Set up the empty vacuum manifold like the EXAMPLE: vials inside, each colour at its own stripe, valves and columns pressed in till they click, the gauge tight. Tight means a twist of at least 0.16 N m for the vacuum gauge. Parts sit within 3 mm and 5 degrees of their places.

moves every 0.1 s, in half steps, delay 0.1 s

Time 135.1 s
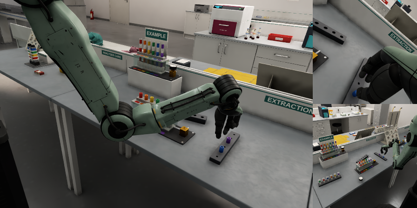C528 R568625428499600501559500581023t519535649i531577650m508577650r487548579e473593391

R510542492
R500530500
R498516502498500500500
hold
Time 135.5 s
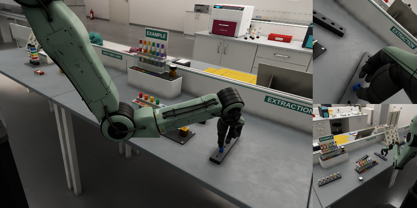C528 R570633426500600500559500581023t519535649i531577650m508577650r487548579e473593390

hold
hold
R500506500
R500512498500500498500
R498522498
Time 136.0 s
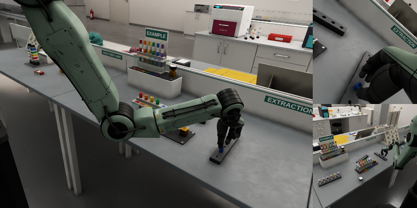C528 R571634426500600500559500581023t519535649i531577650m508577650r487548579e473593390

R498528500t500502500i500499500m500498500
R500524500t500505500i500496500m500495500
R500516500m500495500
Rt500504500i500496500m500495500
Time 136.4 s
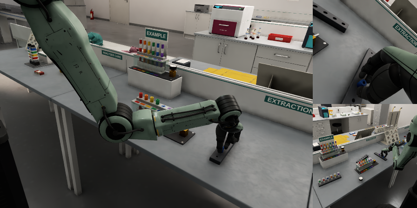C528 R571639426500600500559500581017t519538649i531575650m508574650r487548579e472594390

Rt500504500i500496500m500495500
Rt500504500i500496500m500495500
Rt500499500i500496500m500499500
R500494502t500499500
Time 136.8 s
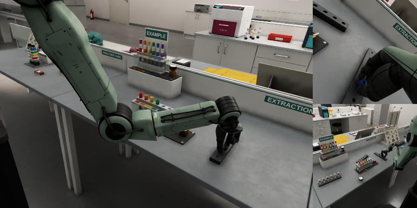C528 R571639426501600500559500581010t519541649i531571650m508569651r487548579e472594390

R500488502t501509497i499497499m500495498r500500499
R500478500t502519494i498495498m500492496r500500497
R500468500m500492496r500500496
R495458503i499493497r500500496
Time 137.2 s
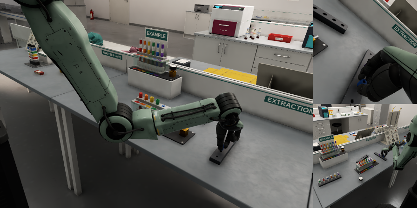C528 R570636426501600500559500580006t520544648i531570650m508568650r487548577e472594390

R488450510t500514496i499492497r500500497
R473444523t499515495i499491497r500500497
R456440536t500517494i498491497m499492496r500501497
R443440547t500519493i498490497m499490496r500501497
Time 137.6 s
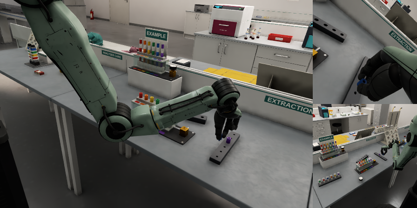C528 R566624429501600500559499580006t521544648i531570650m508568649r487548573e471594391

R436444554502500500500t500520492i498489496r500501497
R431452557r500501497
R426460560502500500500
R426462562
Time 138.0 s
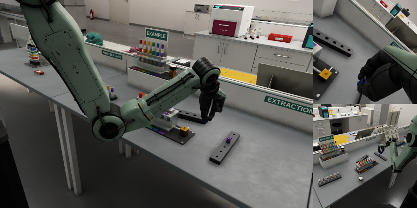C528 R552612442502600501560498580004t521545648i532570650m508567650r487550569e464596394

R426466562502500500500t500519493i497489496r500502499
R423470564
R423474564502500500500
R423478564
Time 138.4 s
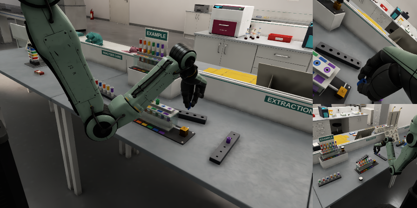C528 R535605456503600502560497580004t521545648i531570650m508567650r487552568e457598397

R423482564502500500500
R426488562504500501500
R431498557
R446510544502500500500
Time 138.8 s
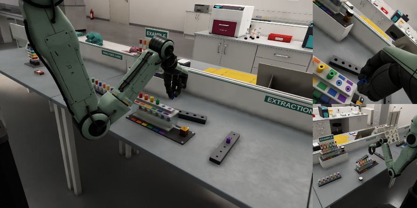C528 R518602470503600503560495580005t521545648i531570650m508567650r487552568e450600400

R461522531
R480528516t499519493
R495526505t498516494i498490496m499492496
R500516500t498514496i498491497m500493497r500500499
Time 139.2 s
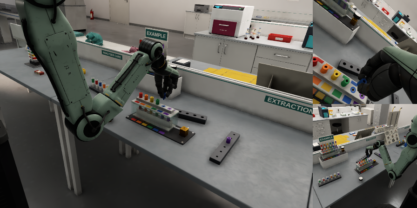C528 R511606475503600503561495579005t520545648i531570650m508567650r487552568e444601399

Rt498512496i498492497m500494497
Rt499513496
Ri499493497
R500502498
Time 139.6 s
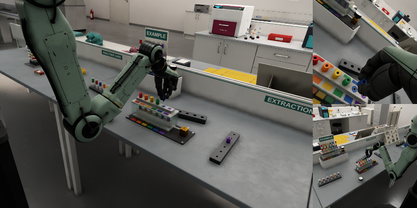C528 R511608475503600504560495580006t519544648i531569649m508567650r487552567e443601398

R502512498502500502500
R505522497501500504500
R503522496
R500516500
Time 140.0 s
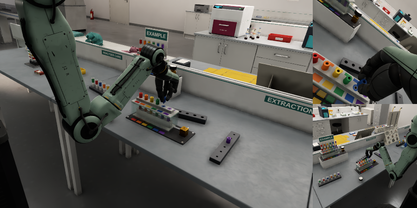C528 R512611475501600504560496580005t519544648i531569649m508567650r487552567e443601397

R500514500
R500512500
R500512500
R500512500
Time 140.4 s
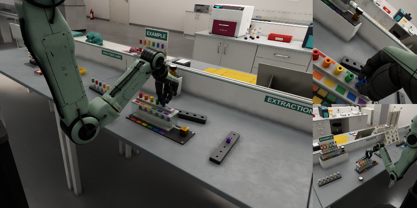C528 R512614475501600504561496580005t518544648i531569649m508567650r487552567e441601396

R500514500t502515495
R500520502t502517494i498492498m499492497
R500524502t503519493i498491497m499491496
R500528500t503520493i497490497
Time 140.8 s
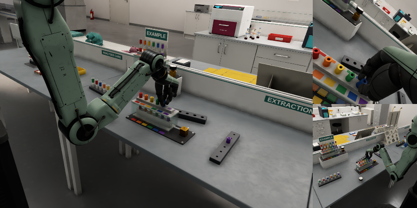C528 R512615475502600505561495579004t518545648i531569649m508567649r487552567e441601395

R500530500
R500530500500500502500t504519493i497491497m500491495
R500526500
R502526502
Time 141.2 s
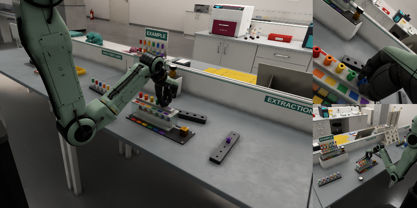C528 R511617475502600506561494579003t517545647i531569650m507566649r487552567e440601394

hold
hold
R502516502t503515495i499493497m500493497
R502508502t501505498i499498499m500498499
R502506502t500499500i499500500m500500499
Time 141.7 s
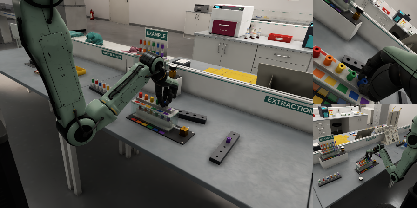C528 R511617475502600506561495579004t517545647i531569649m507566649r487552567e440602394

Ri500501500m500501500
R500502500t501500500i500501500m500501500
R500498500t501500500i500501500m500502500
R500490500t500498500i500503500m500504500
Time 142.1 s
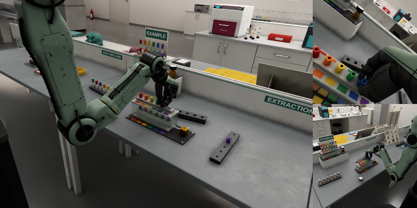C528 R512617475501600505561495579008t517542648i531572650m507567648r487552567e440602395

R500480500t500494500i500506500m500509501r500498504
R500468500t501493500i500506500m501510501r500497507
R502460498t502495501i500503500m501506501r500497508
R518460492r500499507
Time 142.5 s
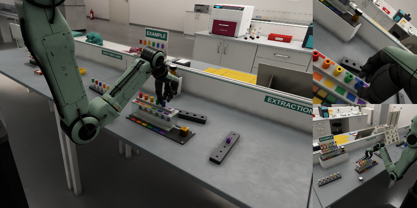C528 R512611475501600505561495579022t518536648i531578650m508577649r487549572e442601396

R538470484r500500505
R563480474498500502500r500500504
R581492464
R588500459498500500500
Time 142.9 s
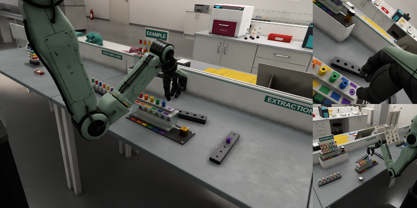C528 R522605470501600504561496580024t519535649i531578650m508578650r487548579e449600400

R588508459
R588512461498500500500
R588514459
R586518461498500500500
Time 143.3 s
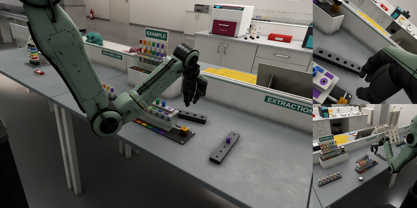C528 R542607461500600503560497580024t519535649i531578650m508578650r487548580e460597401

R584522460
R584526460498500498500
R584528460496500497500
R584534462
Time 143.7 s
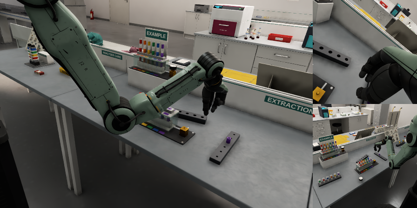C528 R561613452500600502560499580024t519535649i531578650m508578650r487548580e471593400

R581538464
R572544468498500498500
R561550472
R541552480
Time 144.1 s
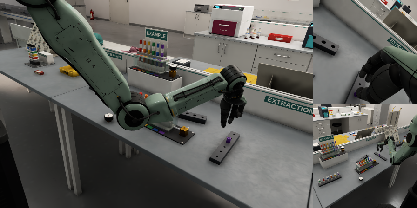C528 R578622444499600500560500580024t519535649i531578650m508578650r487548580e482587398

R522548490
R509540496498500498500
R502528500
R500514502
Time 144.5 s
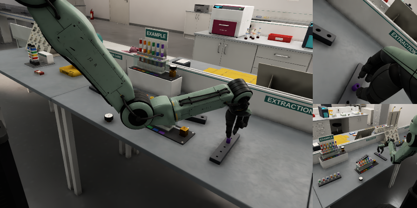C528 R583631442500600500559500580024t519535649i531578650m508578650r487548580e486586397

hold
hold
R498508500
R496516497
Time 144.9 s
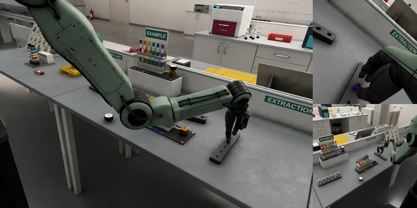C528 R583633442500600500560500580024t519535649i531578650m508578650r487548580e485586397

R496526497
R498530500t500502500m500499500
R500524500t500505500i500496500m500495500
R500514500t500505500
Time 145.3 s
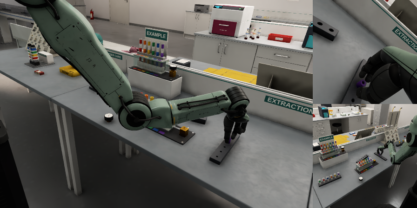C528 R582638442500600500560500580022t519536649i531577650m508577650r487548580e484586397

R500506500t500505500i500496500m500495500
Rt500505500i500496500m500495500
Rt500505500i500496500m500495500
Rt500500499i500496500m500499500
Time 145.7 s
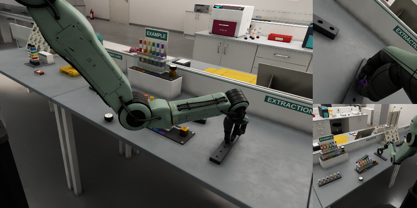C528 R582640442500600500560500580011t520542649i531572650m508571650r487548580e484586397

R500494500t500499499
R500488500t501510497i499497499m499495498r500500499
R500478500t502519495i498495498m499492497r500500496
R498468500t501515496m500493497
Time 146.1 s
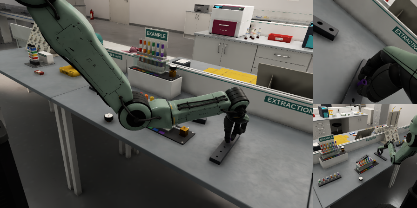C528 R582638442500600500560500580008t520543648i531570650m508569650r487548579e484586397

R493456503t500513496i499493498m500493497r500500496
R484448507t500513496i499492497m500492497r500500497
R466440515t499514495i498491497m499492496r500500497
R446434523t500517494m499491496r500501497
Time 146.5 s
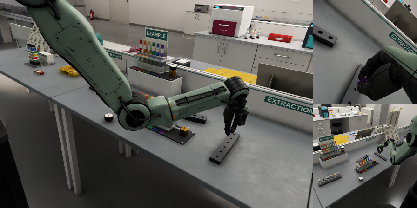C528 R580627443501600500560500580005t521545648i531570650m508569650r487548574e483587397

R428434532502500500500t500519493i498490496m499490495r500501497
R417442536t500520492r500501497
R412450539502500500500i498489496r500501497
R410454540
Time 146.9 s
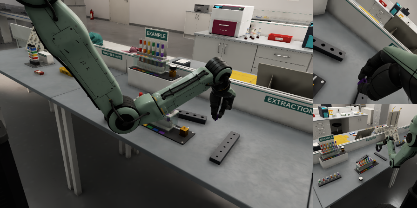C528 R564614450502600501560498580004t521546648i531570650m507568649r487550570e475591399

R405460541
R405464543502500500500r500502499
R403470543
R401476543
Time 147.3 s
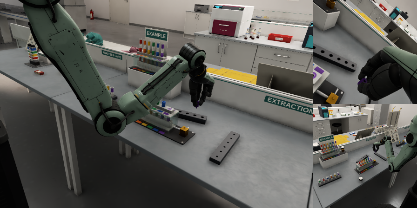C528 R543605459503600502560496580004t521546648i531570650m507568649r487551568e463596400

R403484543502498502500t499518493
R412494539504500501500
R430510530
R450522522
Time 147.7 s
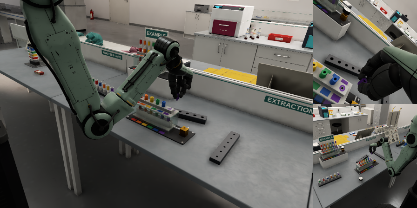C528 R523602468504600504560495579004t520546648i531570650m507568649r487552568e452599400

R475528511
R493528503t498515494i498490496m501491496
R500516500t498513496i498491497m501493497
Rt498512496i499492497
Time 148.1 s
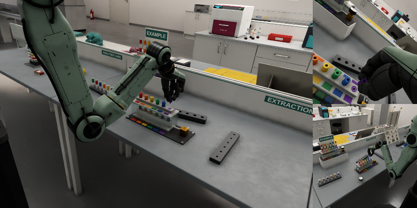C528 R518608470503600504560495580005t520545648i531570649m508569650r487552568e446600398

R500500500
Ri499494498
R500502500
R502512500
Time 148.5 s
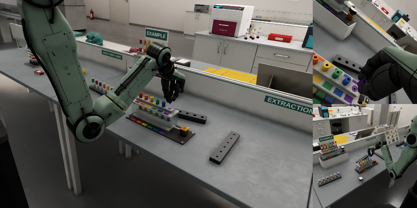C528 R518608470503600504560495580005t519544648i531569649m508569650r487552568e445601397

R502522500
R500522500
R500516500t498515495i498493498
R500512500
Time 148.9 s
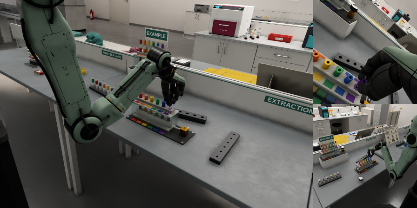C528 R518612470503600504560495580006t519544648i531569649m508569650r487552568e444601396

R500512500
R500512500
R500512500
R500516500
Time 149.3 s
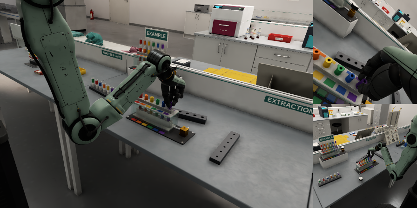C528 R518614470503600504560495580005t519545648i531569650m508569650r487552568e443601395

R500520500t500518494i498491497m499491496
R500524500498500502500t501520493i498490496m499490495
R502528500
R502530500t503521492i498492497
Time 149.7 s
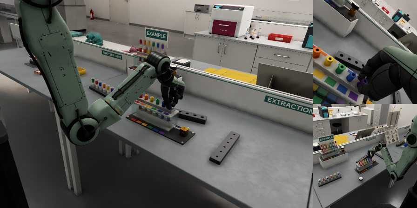C528 R518616470503600504560495580005t519545648i530569649m508568649r487552568e442601395

R502528500
hold
hold
R502526502
hold
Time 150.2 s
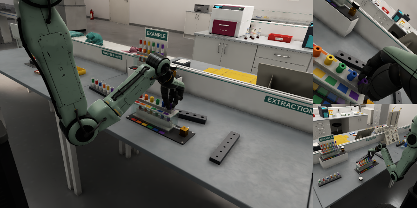C528 R518617470503600504560494580005t519545648i530569649m508568649r487552568e442601395

R502524500t502516495i499493498m500493497
R502516500t501505498i500498499m500497499
R502508502t500499500i500501500m500501500
R502506502
R500504500t500499500m500501500
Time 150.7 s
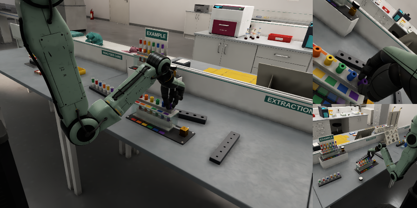C528 R518617470503600504560495580008t519543648i531570649m508569649r487552568e442601395

R500500500i500501500m500501500
R500496500t500498500i500503500m500503500
R500488500t500494500i500507500m500507500r500498503
R500480500t501494500i500508500m500508500r500497507
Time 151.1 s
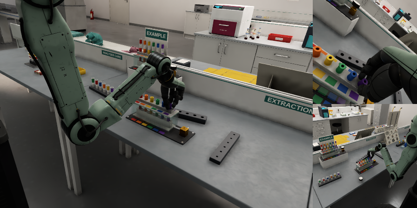C528 R518616470502600503560496580012t519541648i531573649m508572649r487552568e442601395

R500470500i500504501m500504501r500497508
R497462504t500497501m501502501r500499507
R482462517t500498500r500500505
R466468534r500500503
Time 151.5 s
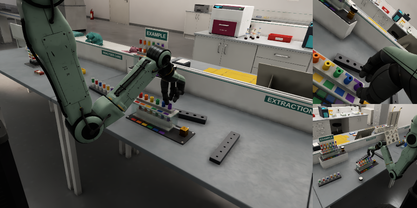C528 R518609470503600504560496580024t519535649i531578650m508578650r487549577e445601397

R446478552t500499500
R429486567
R422492571r500500501
R423494574500498502500
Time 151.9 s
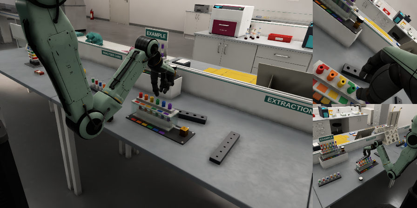C528 R504605483503600503560496580026t519533649i531578650m509578650r487549579e444600401

R423496574
R424500572
R424502572
R424502572
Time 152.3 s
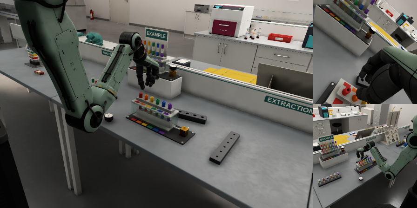C528 R487604499502600502560497580026t519533649i531578650m509578650r487549580e442599408

R422502571500500502500
R423502574
R423506574
R424506572500498500500
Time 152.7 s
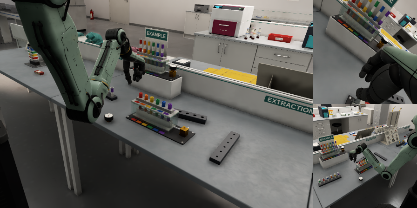C528 R470605516502600502560498580026t519533649i531578650m509578650r487549580e439597417

R424506572
R424506572
R424508572502500502500
R424510572
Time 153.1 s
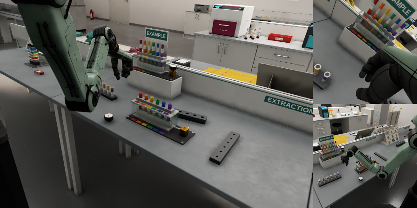C528 R453607532502600501560498580026t519533649i531578650m509578650r487549580e434593428

R424512572500498502500
R424512572
R424514570
R424516570
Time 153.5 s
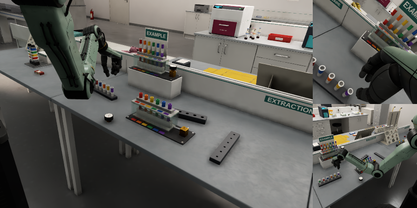C528 R436609548501600500559500580026t519533649i531578650m509578650r487549580e428587440

R424518572
R426520570
R431524565
R439528559
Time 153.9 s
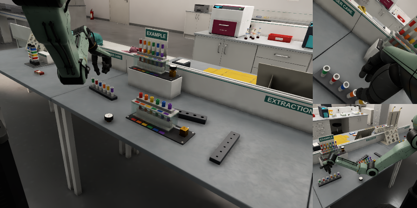C528 R419614564501600500559500581026t519533649i531578650m509578650r487549580e420577453

R454534545502500502500
R469538532
R486534518
R497528505
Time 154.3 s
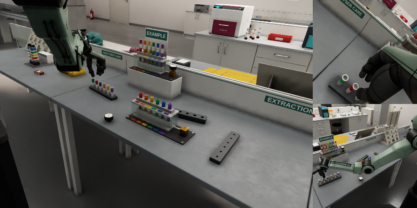C528 R409622573500600499559500580026t519533649i531578650m509578650r487549580e414567462

R502516500
hold
hold
hold
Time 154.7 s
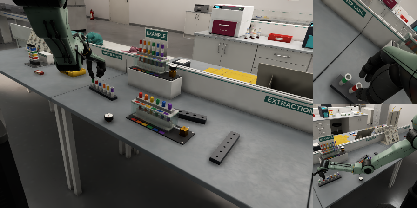C528 R409624573500600500559500581026t519533649i531578650m509578650r487549580e414567462

R500508498
R501516496498500500500
R500532498
R500540500t500502500i500497500m500498500
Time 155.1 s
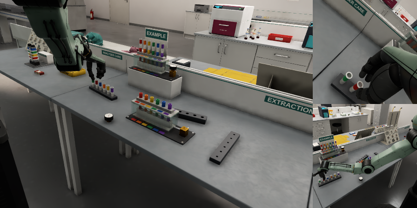C528 R409627573500600500559500581026t519533649i531578650m509578650r487549580e414567462

R500532500t500505500i500494500m500495500
R500516500t500505500i500494500m500495500
R500506498t500505500i500494500m500495500
Rt500505500i500494500m500495500
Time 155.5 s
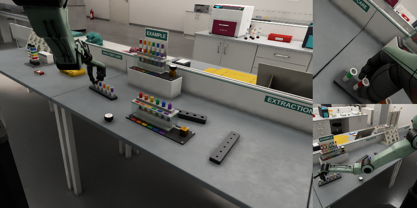C528 R409633573500600499559501581016t519538649i531572650m509573650r487549580e413566463

Rt500504500i500494500m500495500
Rt500505500i500493500m500495500
R500494500t500500499i500494499m500497500
R500486500t501507498i499496498m499497498r500500499
